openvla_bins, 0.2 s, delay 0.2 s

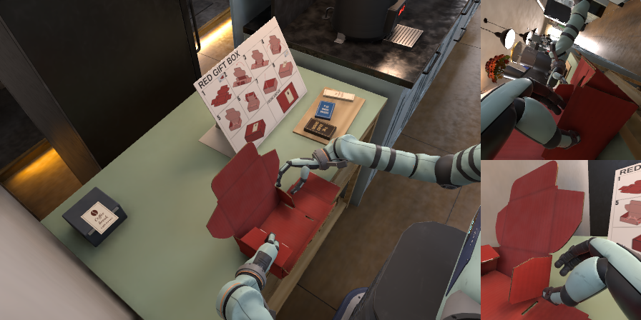R 134 79 965, -46 89 0, -89 -46 5, 31, tips 13 19 105, 18 64 105, 4 60 105. L 61 227 826, -1 12 99, -54 83 -11, 35, tips 11 -14 105, 17 -61 105, 3 -63 105. Base. Camera 853, -7 -62 -78

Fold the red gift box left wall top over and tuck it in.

152 130 129 106 158 114 128 128 128 128 128 128 128 128 128 128 128 128 128 128 128 128 66 128 127 128 128 127 128 128 128 128 128 128 128
